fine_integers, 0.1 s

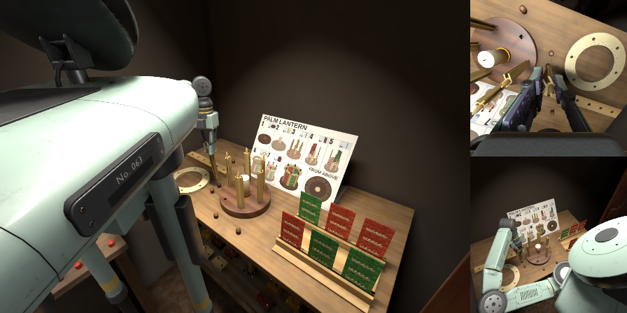R 568 -44 212, -11 -2 -99, 20 98 -4, 17. Base. Camera -148 -327 631, 83 21 -52, 20 -98 -7
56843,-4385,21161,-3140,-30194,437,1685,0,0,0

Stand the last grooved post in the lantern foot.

52340,-8217,21364,2321,-29672,770,5,-2,3,-1
